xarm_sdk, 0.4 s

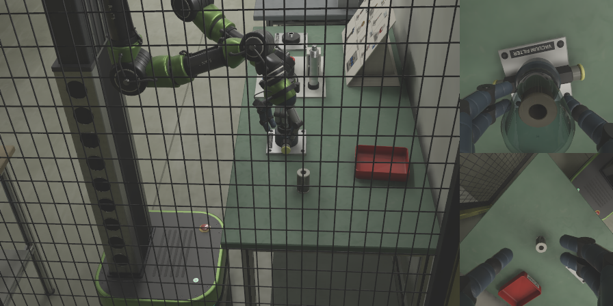R 479 -290 286, 0 0 -100, -77 64 0, 55, tips 0 -37 145, 12 35 146, -12 35 146. L 486 19 109, 0 -1 -100, 29 96 -1, 57, tips 0 38 146, 12 -36 146, -12 -37 146. Base. Camera 527 -1562 1222, -11 78 -62, 99 9 -6
right.set_servo_cartesian([479.1, -290.5, 286.0, -179.8, -0.2, -129.5])
right.set_gripper_position(372)
right.move_thumb(0.0, -36.8, 145.3)
right.move_index(11.5, 35.5, 146.1)
right.move_middle(-11.5, 35.5, 146.1)
left.set_servo_cartesian([486.4, 19.0, 109.2, -179.4, -0.1, 162.9])
left.set_gripper_position(386)
left.move_thumb(0.0, 37.9, 145.7)
left.move_index(11.5, -36.2, 146.2)
left.move_middle(-11.5, -36.7, 146.4)
base.move(0.0, 0.0, 0.0)

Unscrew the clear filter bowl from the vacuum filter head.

right.set_servo_cartesian([479.3, -290.5, 285.9, -179.9, -0.3, -129.7])
right.set_gripper_position(375)
right.move_thumb(0.0, -37.5, 145.5)
right.move_index(11.5, 35.3, 146.7)
right.move_middle(-11.5, 35.3, 146.7)
left.set_servo_cartesian([486.0, 20.5, 109.8, -180.0, 0.3, 140.1])
left.set_gripper_position(381)
left.move_thumb(0.0, 37.5, 145.6)
left.move_index(11.5, -36.4, 146.3)
left.move_middle(-11.5, -36.2, 146.5)
base.move(-0.1, -0.1, 0.0)
